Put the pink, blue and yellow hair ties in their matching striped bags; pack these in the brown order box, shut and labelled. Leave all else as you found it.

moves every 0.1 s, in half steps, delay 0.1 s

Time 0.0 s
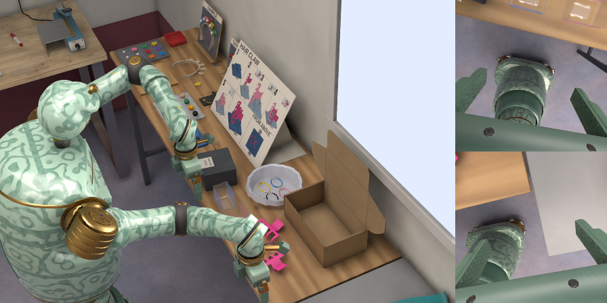C540 R489842518499600499540500408110e441817564 L445831609500600499541499409110e409762671

hold
B501499501
B504496502
R500500500 L500500500 B508492504
B512487507
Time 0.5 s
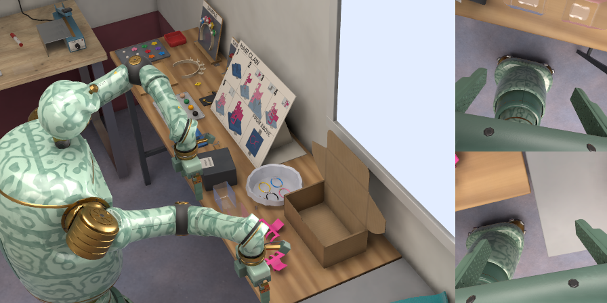C540 R491842518500600499541499409110e443817563 L446831609500600499541499409110e410762671

B515483509
B519480511
B521478512
B524475513
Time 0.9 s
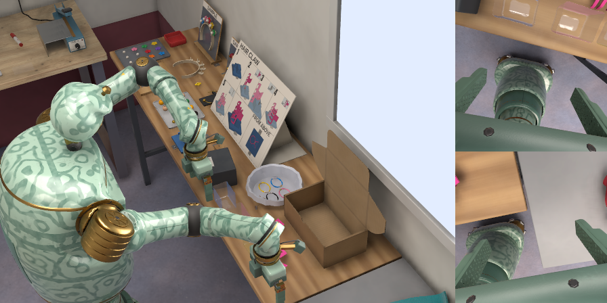C540 R502842518500600499543500410110e453817562 L455831608500600499544499410110e417762668

B525474514
B525473514
B525474514
B524474514
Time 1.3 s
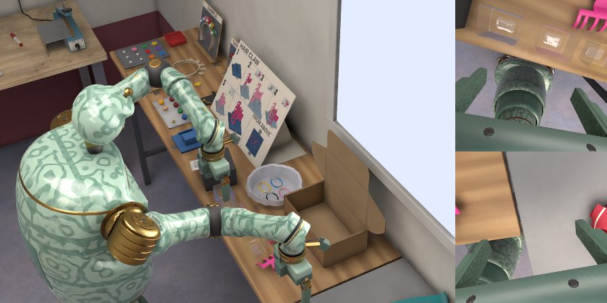C540 R518842518499600499547500412110e467817560 L467831606500600499548499412110e427762665

B523476513
B521478511
B518481510
R498498499 L498498499 B514485508
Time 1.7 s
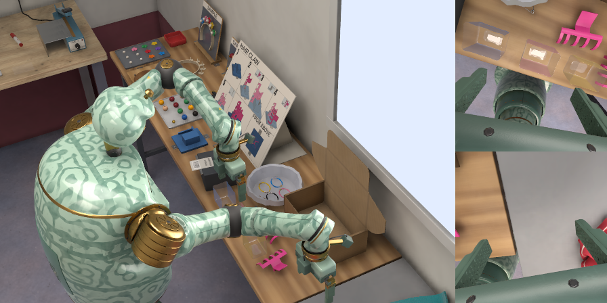C540 R531842519499600499550500413110e479817559 L478831605500600499551499414110e435762663

B511489507
B507493504
hold
hold
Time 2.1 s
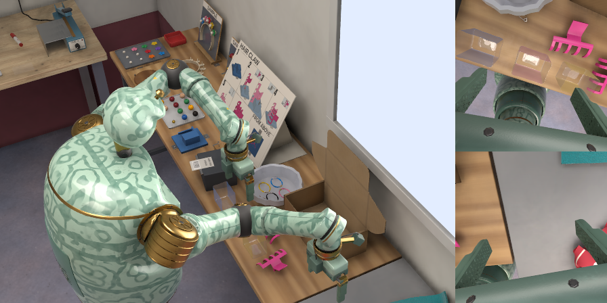C540 R536842519499600499551500414110e483817559 L482831605500600499552499414110e438762662

hold
hold
hold
R526468482487484486460e508500494
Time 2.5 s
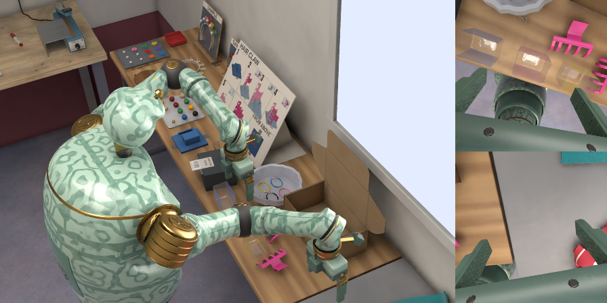C540 R536842519499600499551500414110e483817559 L481831605500600499552499414110e438762662

R551434467475470472460e518506482
R565412462464460465460
R563410468459456468460
R561404476453452468460
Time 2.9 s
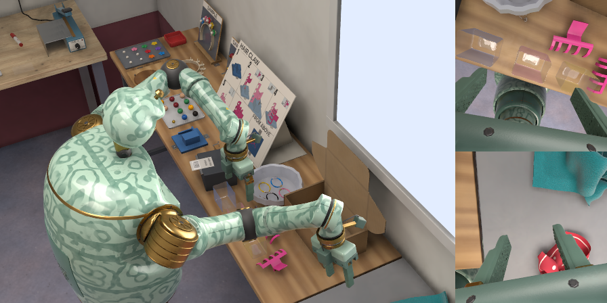C540 R548826513523595480568470433029e487819554 L481831605500600499552499414110e438762662

R556398485447450468500
R551396498440448471500
R547394509435448471500
R544394521430448474500
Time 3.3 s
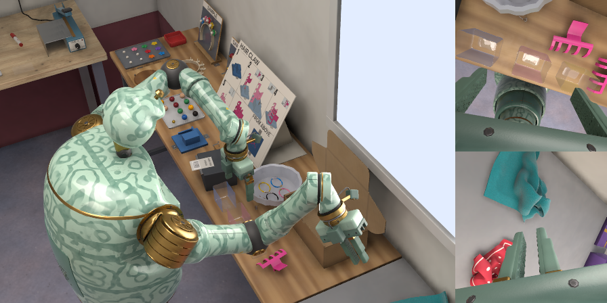C540 R559805512552574458575436481015e491824545 L481831605500600499552499414110e438762662

R539398530425450477500
R536400543419450479500
R530404554412452479500
R528408564408454478500
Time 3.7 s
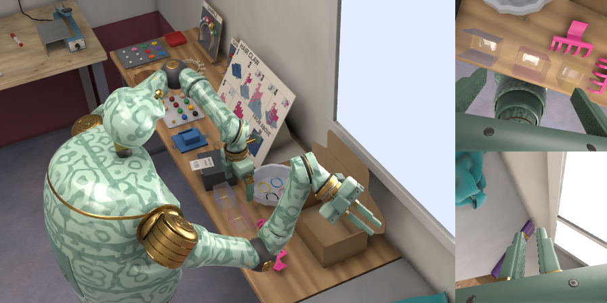C540 R566784520577537448561434544015e495828533 L481831605500600499552499414110e438762662

R526416570408458478500
R522422577407462478500
R520428585403464475500e531492405
R516436590404466471500e533482399
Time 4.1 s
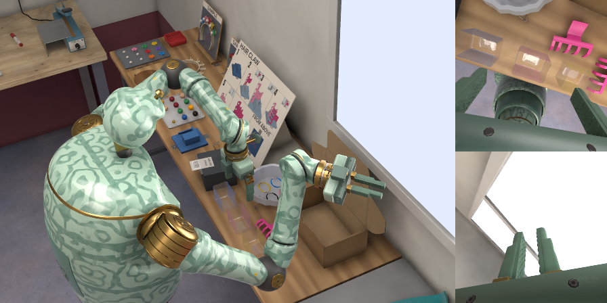C540 R571767536592492463535475590015e500828517 L481831605500600499552499414110e438762662

R512444591409466468500e533472399
R507452591410466466500
R504458590412466465500
R498466587417464464500
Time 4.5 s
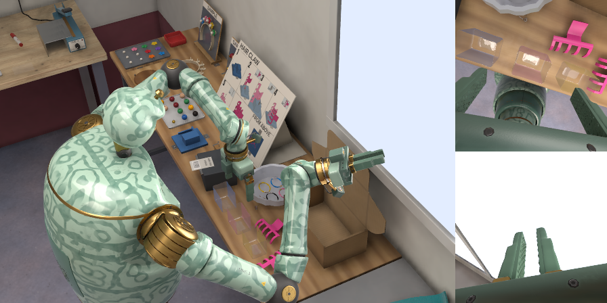C540 R573757555591458500514531594015e507821498 L481831605500600499552499414110e438762662

R490474580423462464500
R480482571427460463500
R472486563431458464500e513416410
R460494553434456467500e507414415
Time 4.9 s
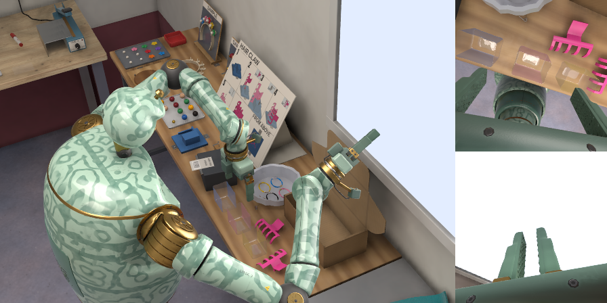C540 R570753571572450548505572569015e510808481 L481831605500600499552499414110e438762662

R448502544438454468500e500420425
R434510535442452469500
R423516524444450472500
R409526514444450472500
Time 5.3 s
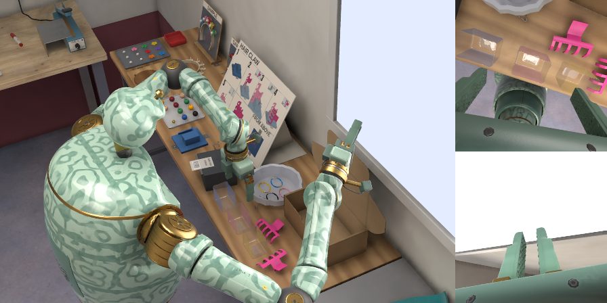C540 R558755579540466585506594535015e510793467 L481831605500600499552499414110e438762662

R403538504445450474500e484452460
R397552496444450476500
R393564489442450477500
R390572477442450475500
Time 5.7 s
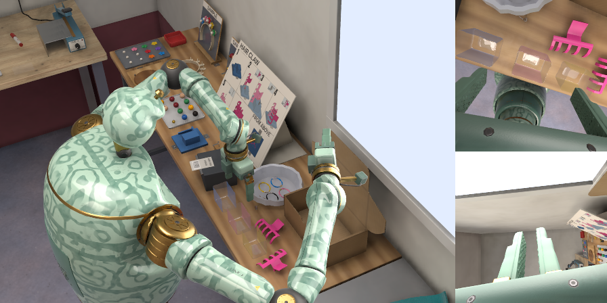C540 R537766578505499600516599500015e506784460 L481831605500600499552499414110e438762662

R391582467442450475500
R398590457441452475500
R407594447439454472500
R418596437439456472500
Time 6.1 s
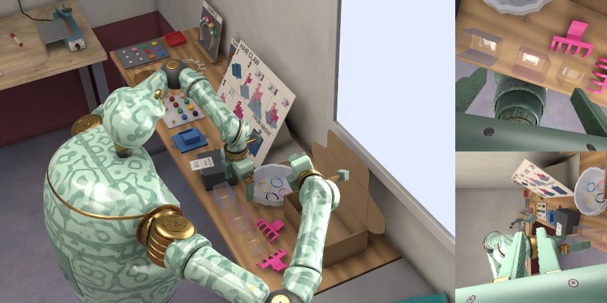C540 R516784570476541588538587470015e505781457 L481831605500600499552499414110e438762662

R430594430440458471500
R446590425440460469500
R462584421441460465500
R477576419444464463500
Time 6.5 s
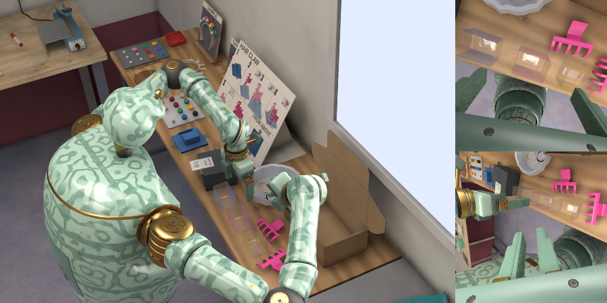C540 R505802555469577555565560453015e505779457 L481831605500600499552499414110e438762662

R492564419448466463500
R504552420451470461500e506480508
R513540425453470460500
R521528431457474461500
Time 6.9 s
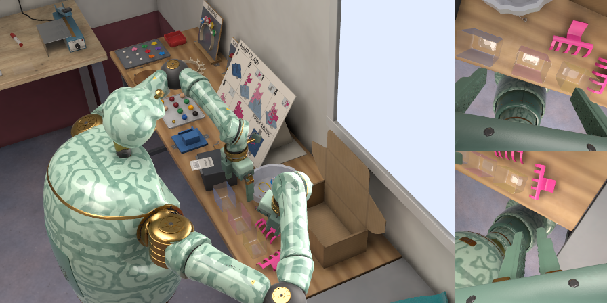C540 R505814539484597519587523456015e506776458 L481831605500600499552499414110e438762662

R528520439460476464500
R521510462475486476500
R508502486490494491500
R501498498
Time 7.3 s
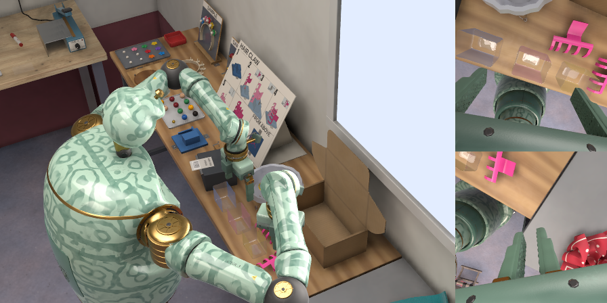C540 R508817531500600500593501464015e507775460 L481831605500600499552499414110e438762662

hold
hold
hold
L526510526500526500460
L552522550500550500460
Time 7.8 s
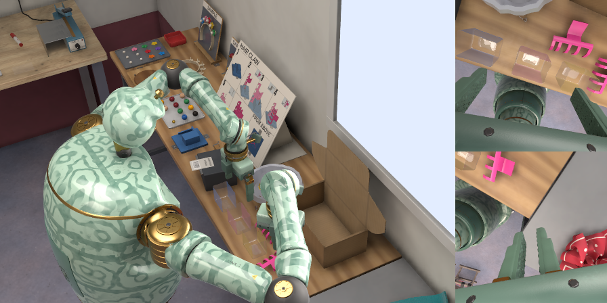C540 R508816531500600500593500464015e507774460 L482831605500600499550499414110e438764662

L567528565500562500460
L565528564500562500460
L563526563500564500460
L565526564501564498477
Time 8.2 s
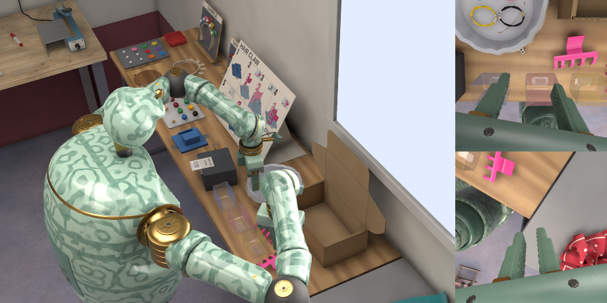C540 R508816531500600500593500464015e507774460 L495837618499600499509499400028e439775663

L567528565501564498500
L568528563502564499500
L568530563502562499500
L568534563501560498500
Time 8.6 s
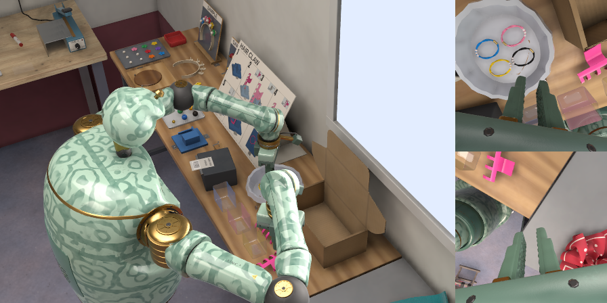C540 R508816531500600500593500464015e507774460 L509842631499600499464499407016e443784657

L549546547501548498500
L529554529501532498500
L511538511502516499500
L503514503
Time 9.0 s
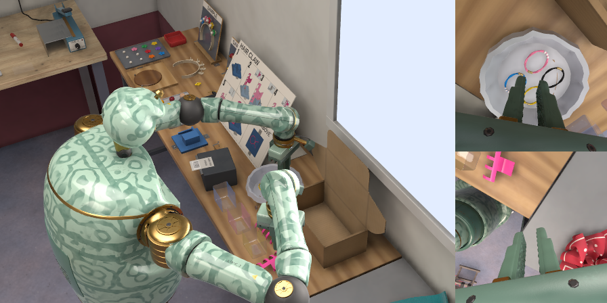C540 R509816531500600500593500464015e507774460 L518852640499600499438499421016e447790649

hold
hold
hold
L500498500
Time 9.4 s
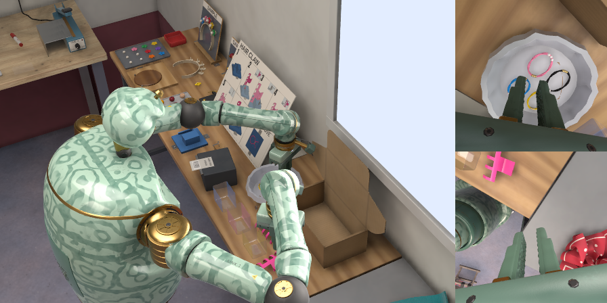C540 R508816531500600500593500464015e507774460 L518853640500600500438500422016e447790649

hold
L500496500
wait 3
L502526501
L506552502
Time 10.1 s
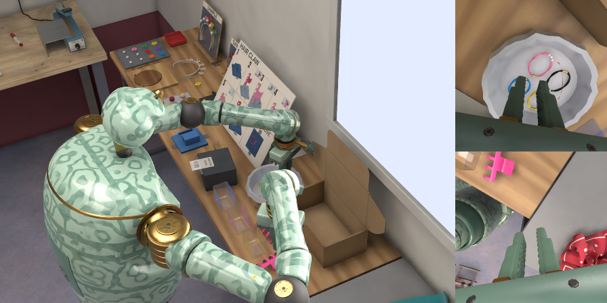C540 R508816531500600500593500464015e507774460 L518853640500600500438500422016e447791649

L504564501499500498500
L502558501
L500548500
L501532498500500500497
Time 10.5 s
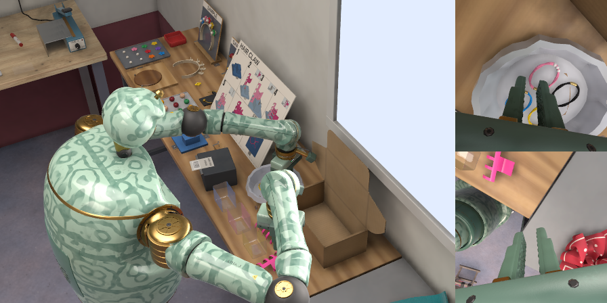C540 R508816531500600500593500464015e507774460 L519866640501600499438500422016e448797644

L500518500
L500508500500500500497
hold
L498502499500500500497
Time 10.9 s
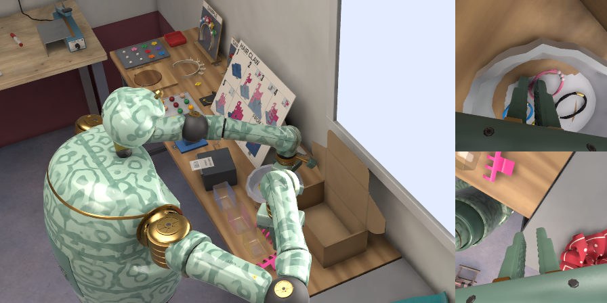C540 R508816531500600500593500464015e507774460 L519869640500600499438500422010e448798642

hold
L498502499500500500497
hold
hold
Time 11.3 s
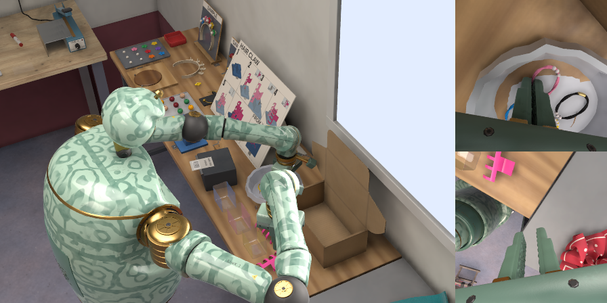C540 R508816531500600500593500464015e507774460 L520869640501600499438500422003e448798643

L498456499
L496410499
L495388496500500500506
L486400490e492446537
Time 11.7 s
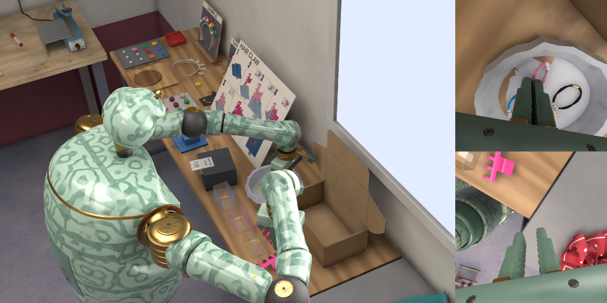C540 R509816531499600500593500464015e507774460 L519858640501600500438500422003e447793649

L474418476499506502506
L457440461499514502500
L439462445500522500500
L423480433500528500500
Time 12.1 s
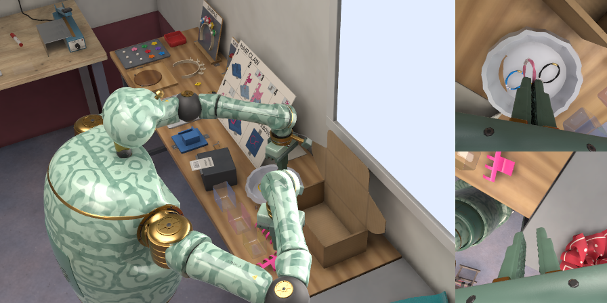C540 R509817531499600500593501464015e507775460 L513843634501600500433500426003e442786657

L415492424499528502500
L415498420499528504500
L415498420499528502500
L414498422499530502500
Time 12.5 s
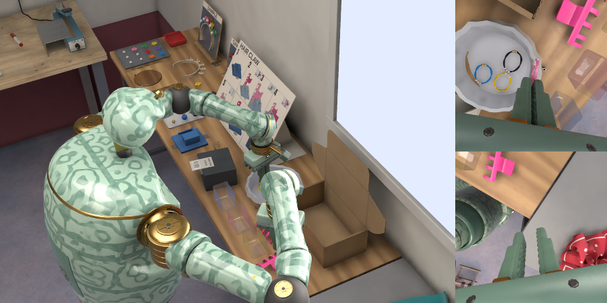C540 R508816531499600500593501464015e507775460 L496841619501600500419501441003e438785663

L412498421499530502500
L417500425499528502500
L445500451499518502500
hold
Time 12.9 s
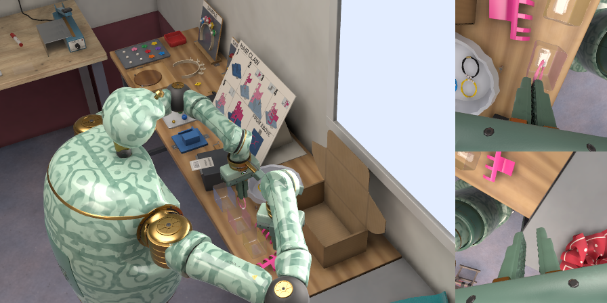C540 R508816531499600500593501464015e507775460 L480841603501600500409501458003e438784663

hold
hold
hold
hold
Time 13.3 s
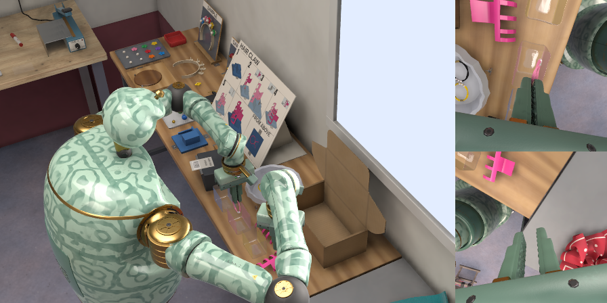C540 R508816531500600500593500464015e507775460 L479841603500600499409500459003e438784663

hold
hold
hold
hold
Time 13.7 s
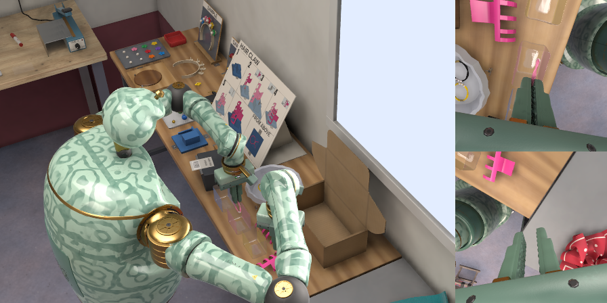C540 R508816531500600500593500464015e507775460 L479841603500600499409500459003e438784663

hold
hold
L501526498
L502552499
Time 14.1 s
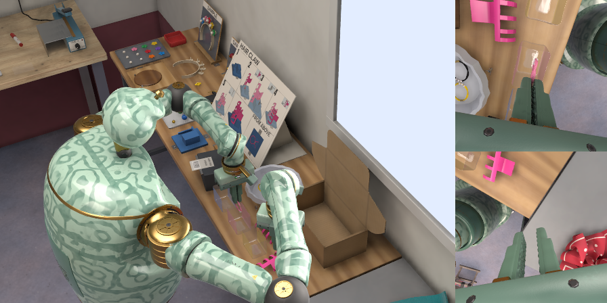C540 R508816531500600500593500464015e507775460 L479841603500600499409500459003e438785663

L502564499502500501500
L502562501
L501558498e492550492
L498550499
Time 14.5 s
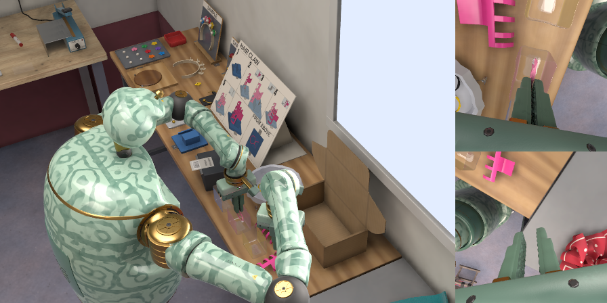C540 R508816531500600500593500464015e507775460 L479855602500600500409500459003e437795661

L498530499
L498512499500500500510
L500500500500500500509
L500496500
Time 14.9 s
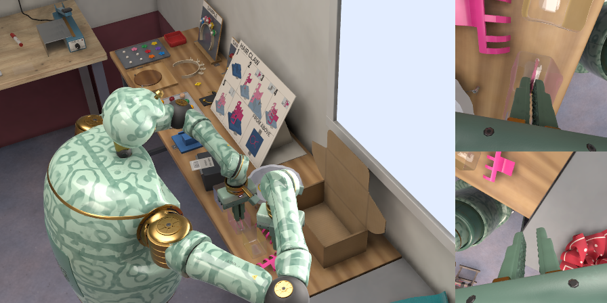C540 R508816531500600500593500464015e507775460 L479860602500600500409500459013e436798660

hold
hold
hold
hold
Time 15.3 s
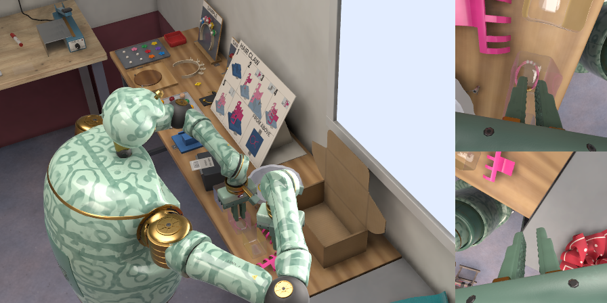C540 R508816531500600500593500464015e507775460 L479860602500600500409500459012e436798660

hold
L500456500
L501414502500496500504
L511410513501478498500
